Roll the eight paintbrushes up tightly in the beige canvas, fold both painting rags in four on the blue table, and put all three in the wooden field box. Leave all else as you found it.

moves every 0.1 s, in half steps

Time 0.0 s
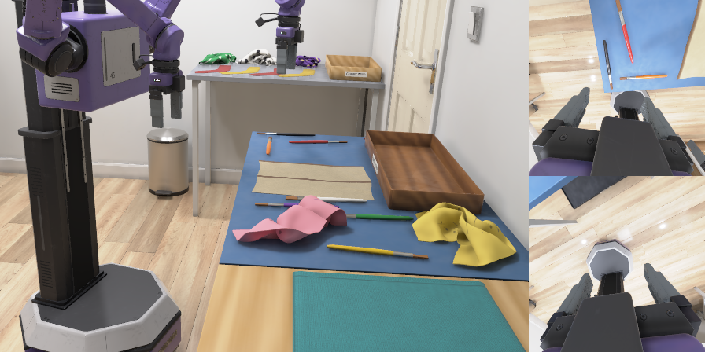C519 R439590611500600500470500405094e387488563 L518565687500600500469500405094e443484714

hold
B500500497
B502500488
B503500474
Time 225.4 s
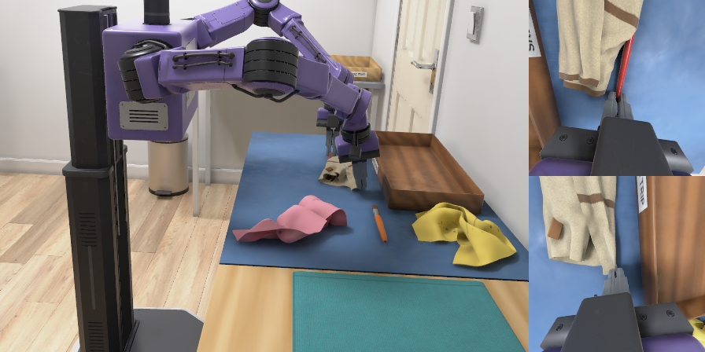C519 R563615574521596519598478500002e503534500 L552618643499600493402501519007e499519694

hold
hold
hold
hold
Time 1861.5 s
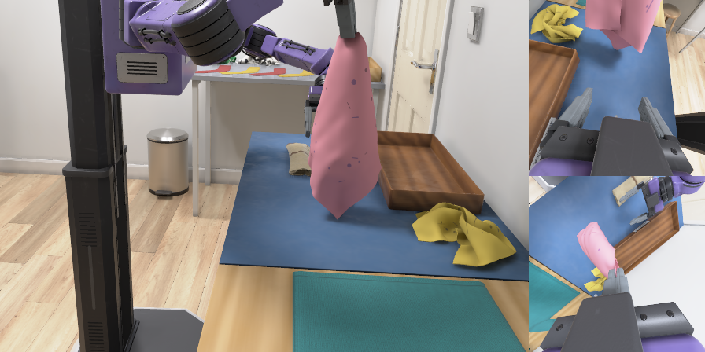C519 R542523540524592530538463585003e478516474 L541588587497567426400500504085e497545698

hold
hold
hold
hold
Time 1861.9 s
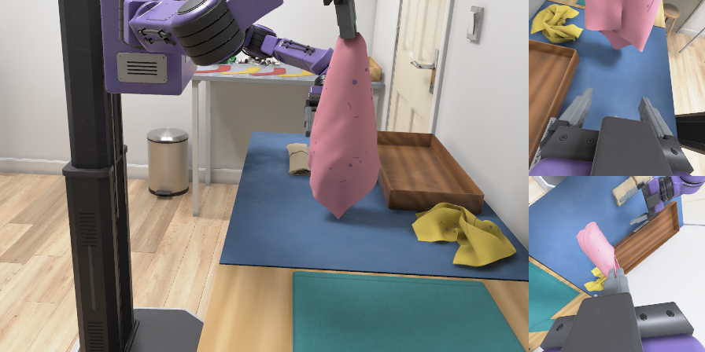C519 R542523540524592530538463585003e478516474 L541588587497567426400500504085e497545698

hold
hold
hold
hold
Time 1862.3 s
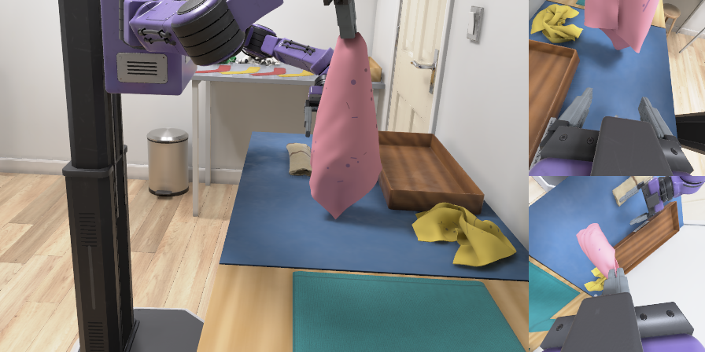C519 R542523540524592530538463585003e478516474 L541588587497567426400500504085e497545698

hold
hold
hold
hold
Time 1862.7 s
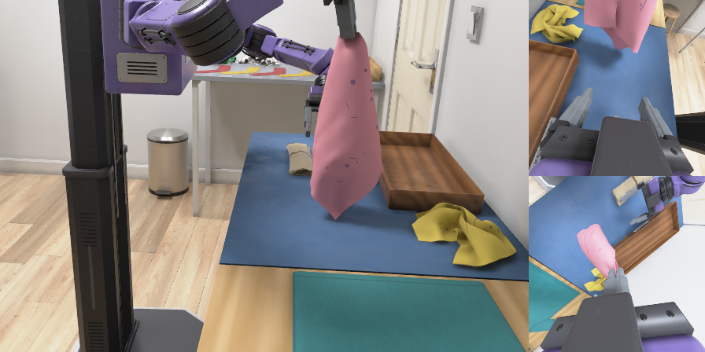C519 R542523540524592530538463585003e478516474 L541588587497567426400500504085e497545698

R505500503502504499500 L498500501
R514500507502510499500 L494498502503500500496
R526500512503520500500 L491498505507500499500
R539502517503528500500 L487496506510500499496
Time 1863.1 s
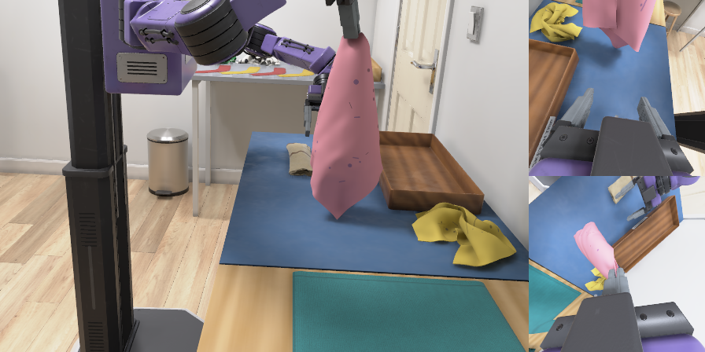C519 R545523542526592529544462581003e479516475 L540587587497569427400500504079e497544698

R548502519503534500500 L482496507513500499497
R551504522504536499500 L480494507516500500495
R552502521504538499500 L480494507517500498500
R551502522504538499500 L478494508517502498496e508482501
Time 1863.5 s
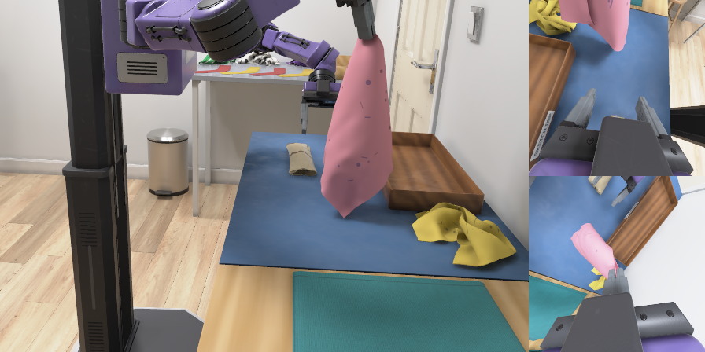C519 R553524545531592525560461569003e485515478 L537587589498575434400500504070e498540699

R552502521504538499500 L478494508517502498500e507484499
R554502522503540497500 L478494508516500500497
R554502522503540497500 L478494508517500501500
R552504523504540499500 L478496508517500501496
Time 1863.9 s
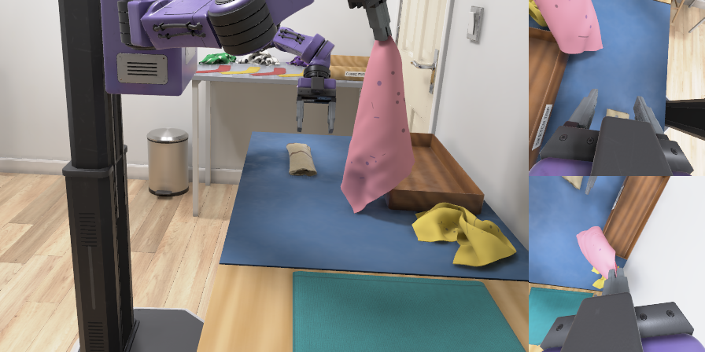C519 R562524549537591519574459553003e491513484 L533586590498581441400500504063e499537699

R551502522504538499500e533492535 L478494508518500500500
R548504519504536499500e534496536 L478494508517500498496
R539502517503528497500e525494529 L478494508517500498500
R527500513502520499500e520496523 L479494510516500500500
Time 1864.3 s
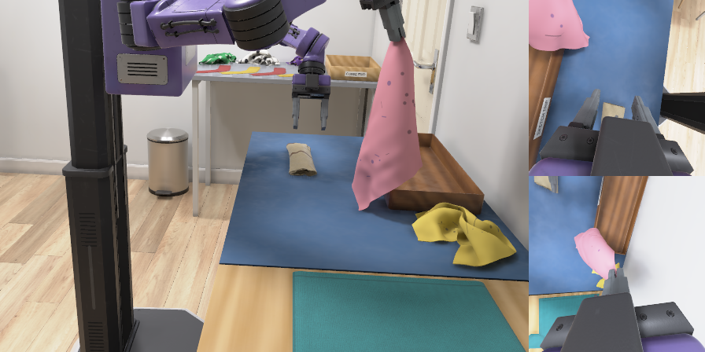C519 R570525552540591513583458537003e496512490 L530585591498586450400500504059e501533698

R514500507e512498514 L480496507516500500500
R507498502502506499500e504498505 L482494507514500498496
Re500498500 L486496505511502498500
R499500498 L490498504508500501500
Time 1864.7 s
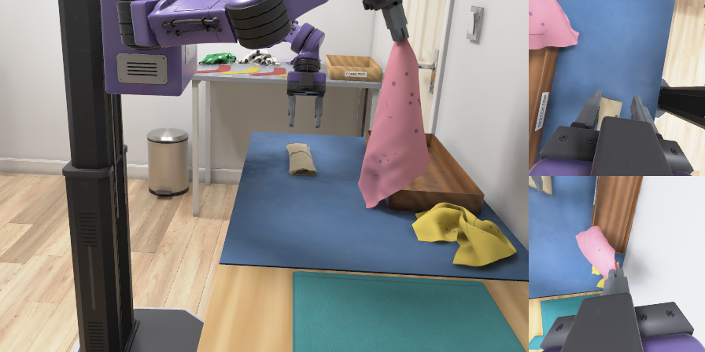C519 R572525553541590512584457533003e497511491 L527584593499590457400501505055e502530697

R496504498500500500500
R492508494498500501500
R485518489
R479526482497498503500
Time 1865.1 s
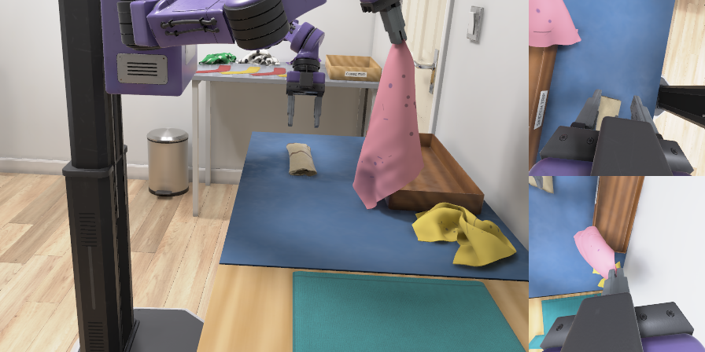C519 R570527552541591512584458534003e496512490 L526584593498591458400500504055e503529696

R469536474496498501500
R463546466494498502500
R455556460493498504500e456526456
R449562454493496504500e452532454
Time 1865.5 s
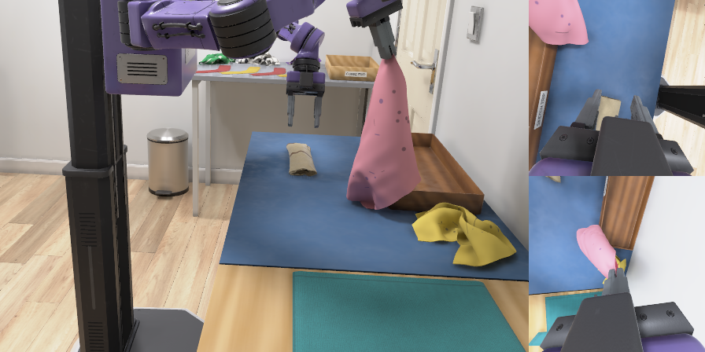C519 R564534546540591509584460536003e491515484 L526584593498591458400500504055e503529696

R445566452493496504500
R444568451491496505500
R444570451491496505500
R444568451491496505500
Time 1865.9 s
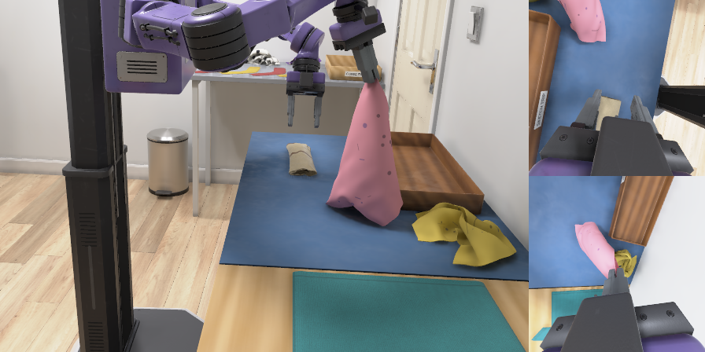C519 R555546537538592506584463540003e481519476 L526584593498591458400500504055e503529696

R445568452493496504500
R444568451493498504500
R444568451493498504500e428512470
R444568451491498505500
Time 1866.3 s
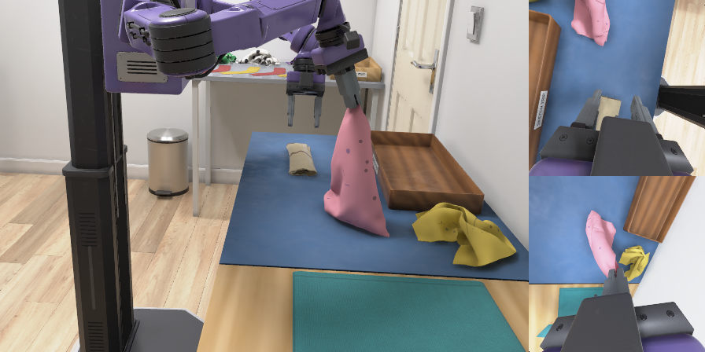C519 R545558529536593502584466543003e469521469 L526584593498591458400500504055e503529696

R444568451491496505500
R445566452493496504500
R445566452494496505500
R444568451495494504500
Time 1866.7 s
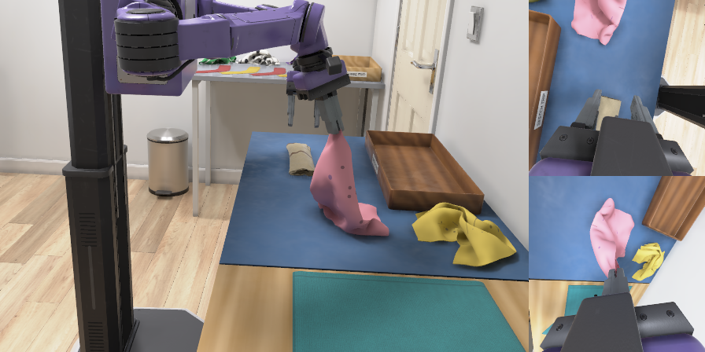C519 R536569521534594499584470546003e456521466 L526584593498591458400500504055e503529696

R444568451497494505500
R444568451498494504500
R445566452498494504500
R445566452498494504500
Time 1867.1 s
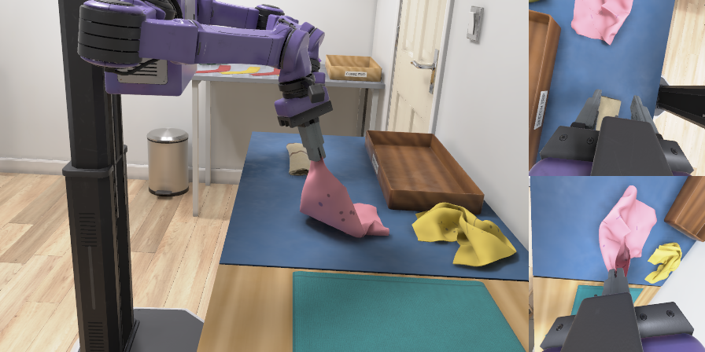C519 R527581512532595499582473550003e443518464 L526584593498591458400500504055e503529696

R445566452498494504500
R444568451497494505500
R444568451497494505500
R444568451498494504500
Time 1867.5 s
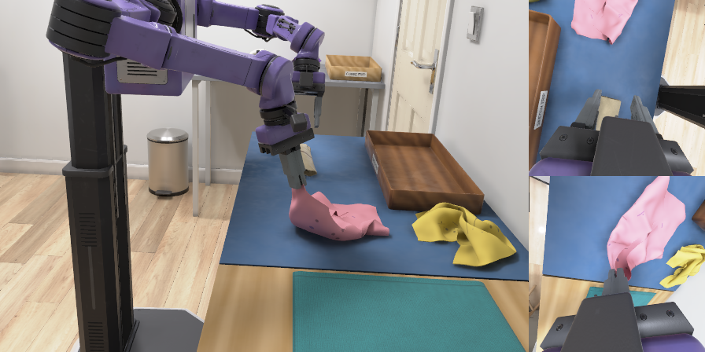C519 R518592504529596499581476553003e433515464 L526584593498591458400500504055e503529696

R445566452498494504500
R445564452498494504500e465476509
R449560457498494504500
R453556458498494504500
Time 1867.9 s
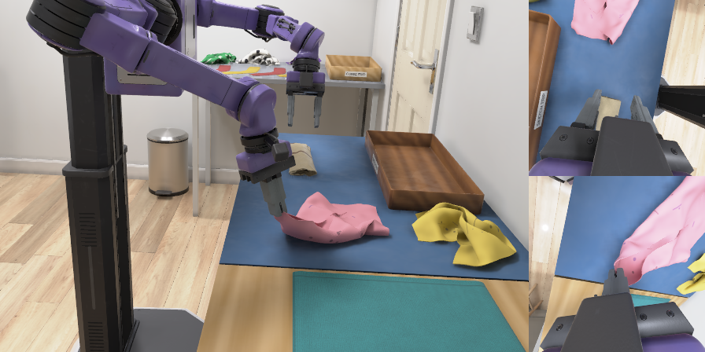C519 R509603496527596499580478556003e427511466 L526584593498591458400500504055e503529696

R463546466
R469538474498496501500
R477526480498498501500
R485516486498498501500
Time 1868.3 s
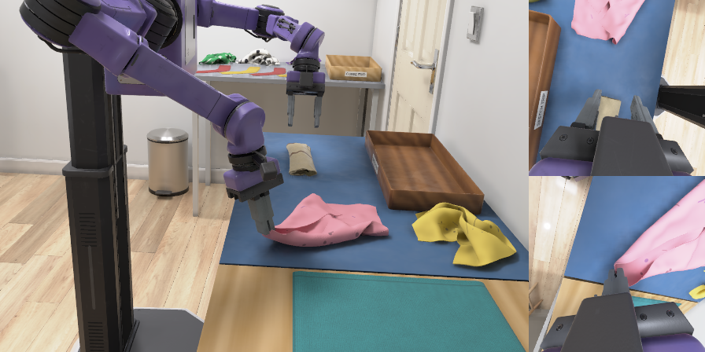C519 R504609492526597499579479558003e425510467 L526584593498591458400500504055e503529696

hold
hold
hold
hold
L498500486500500497497
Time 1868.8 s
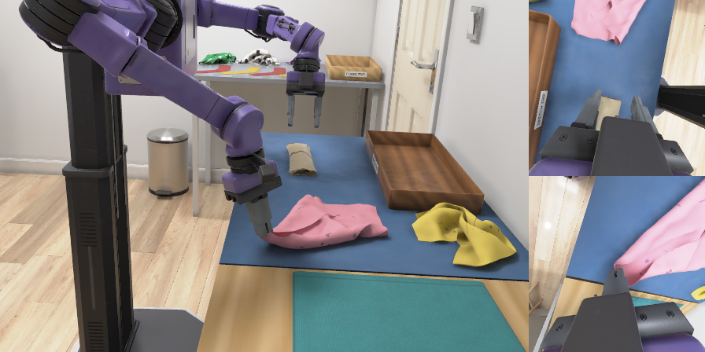C519 R503610491526597499579480558003e424510467 L526584593498591458400500504055e503529696

L499502469502500496496
L500508439503500495496
L502516414503500495496e534506420
L504522395503500495496e535514400
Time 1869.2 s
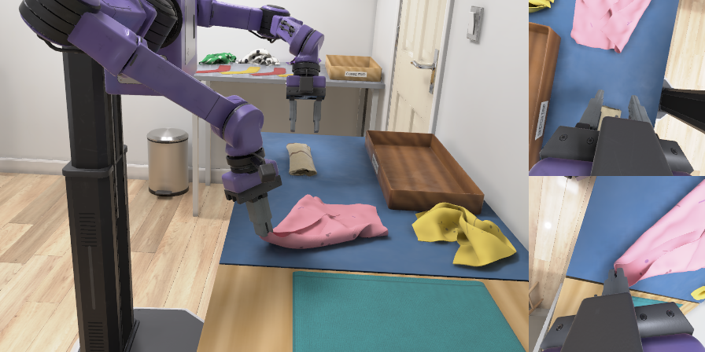C519 R503610491526597499579480558003e424510467 L527586582501591459400503504045e507529688

L506528388503500495496e530518392
L508532387502500493496e523518387
L508536387503500492496e515518383
L509538386503500492496e507518383
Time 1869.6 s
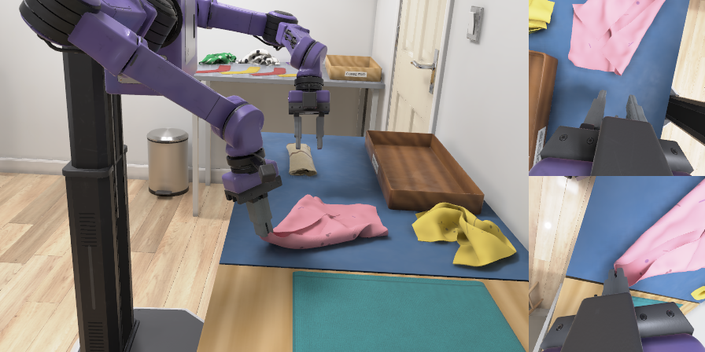C519 R503610491526597499579480558003e424510467 L528591563504592462400506505037e511532669

L511542387502500493496e498520379
L510546390502498493496e488524383
L510550393502498493496e478528384
L508556400502500490496
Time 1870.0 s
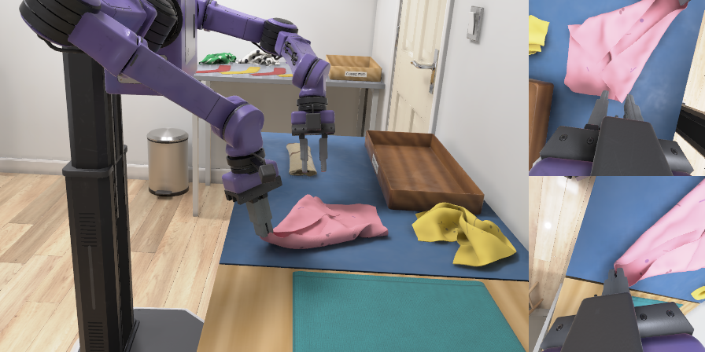C519 R503610491526597499579480558003e425510467 L531599545507593464400509504029e510536649

R498500501 L508558408502500490496
L506552431502500490496
L503544455502498493496
L501536480500498494496
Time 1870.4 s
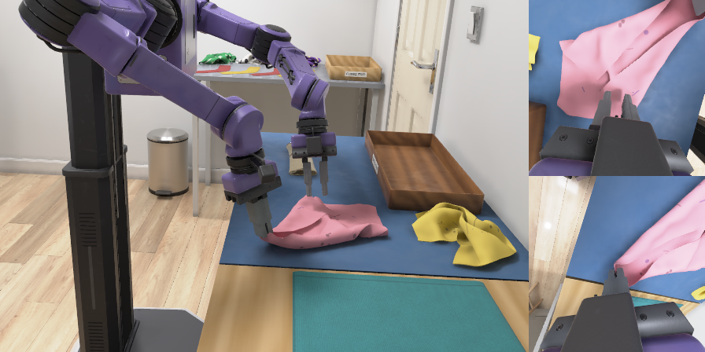C519 R503610491526597499579480558003e424510467 L532607534510593465401513505023e505539633

L501532492500500497496
L503532500499500498496
L500536500500500500496e489522494
L500534500500500500495e487524498
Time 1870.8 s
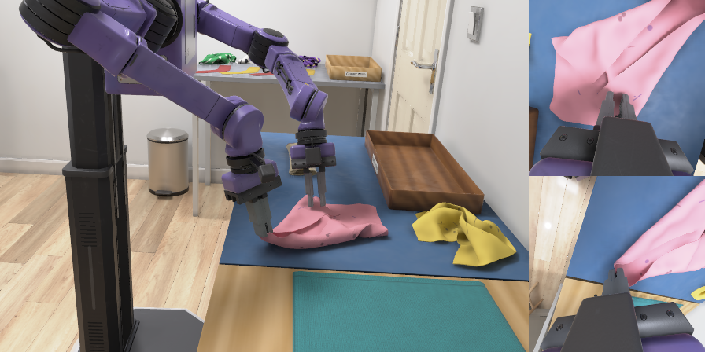C519 R503610491526597499579480558003e424510467 L532614533511593465401514504012e503542631

L497530500e489520496
L494520502
L487510506
L480504507
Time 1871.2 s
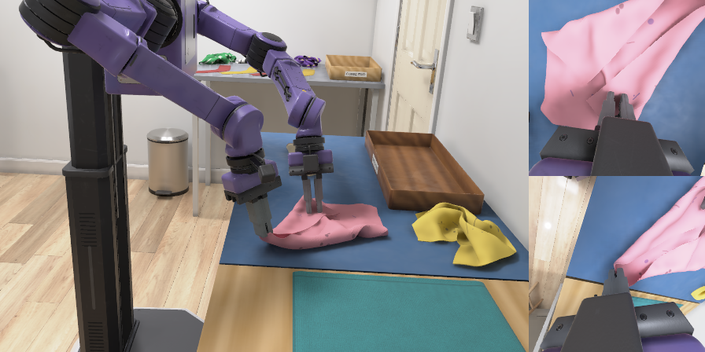C519 R503610491526597499579480558003e424510467 L530617533511593465401514505012e502544630

L472500511
L467502510
R500500500 L465502512
L467502510
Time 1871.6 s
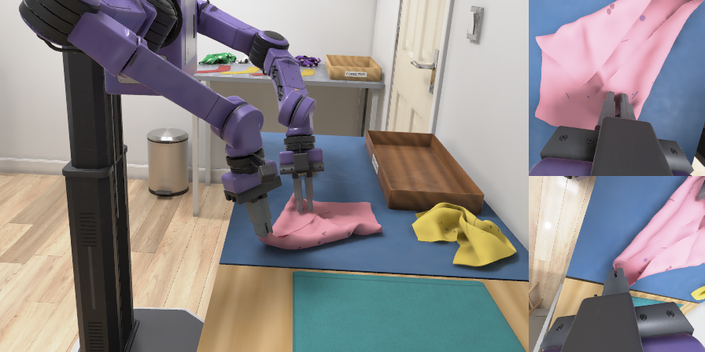C519 R503610491526597499579480558003e424510467 L525617535512593465401514504012e504544633

L467502510
L471502509
L478502508e502504511
L486502505
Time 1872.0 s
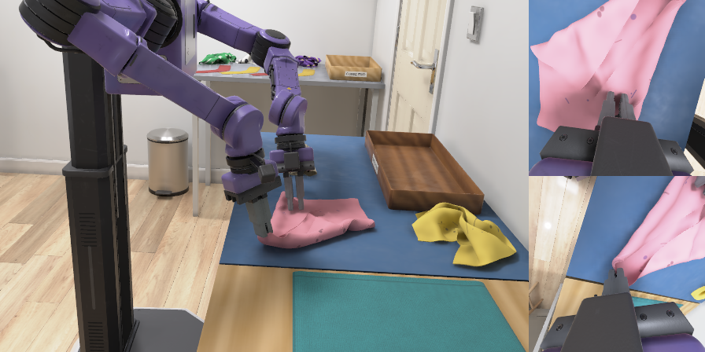C519 R503610491526597499579480558003e424510467 L521617536512593465401514504012e505543636

hold
hold
hold
L500494503
L500486503498498501503
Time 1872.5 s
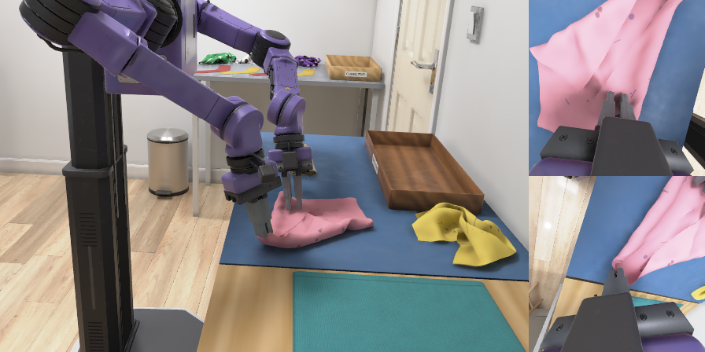C519 R503610491526597499579480558003e425510466 L520617537512593465401514505013e505543636

L501476507498496504500
L501472510498490510500
L500472516497484518500
L499476520495478525503
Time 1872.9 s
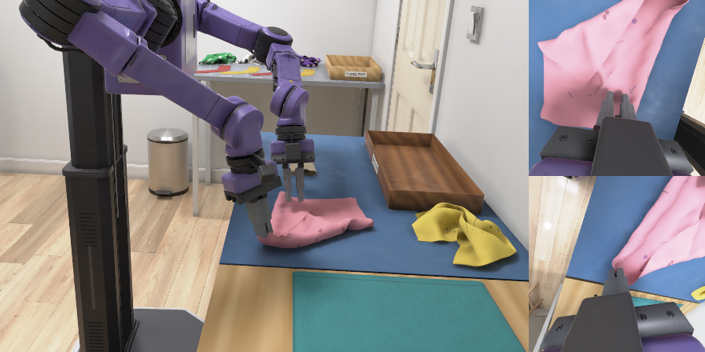C519 R503610491526597499579480558003e425509467 L520612539508593465400507498018e506541639

L498478523494474529500e509506535
L498480525494472532500e507510539
L498484528494472532500
L499486530494472532503
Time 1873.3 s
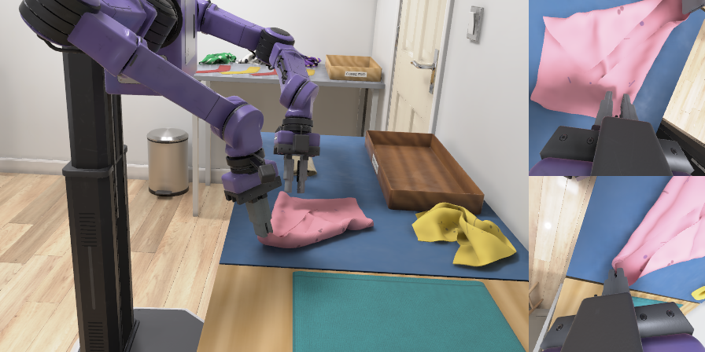C519 R503610491526597499579480558003e424510467 L520609543497592461402489482021e508542645

L498488531494472532500
L498490531494470532500
L496492532494470532500
L496494532494472532503e498518544
